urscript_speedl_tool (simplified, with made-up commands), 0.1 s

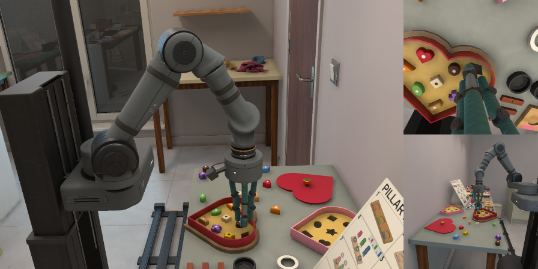R 82 630 907, -1 100 1, 85 1 -52, 24. Base. Camera 696, -2 38 92, 100 6 0

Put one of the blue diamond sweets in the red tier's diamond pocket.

speedl(in_tool([-0.022, 0.013, 0.007, 0.00, 0.00, 0.00]), a=5)
rq_move(214)
set_base([0.000, 0.000, 0.00])
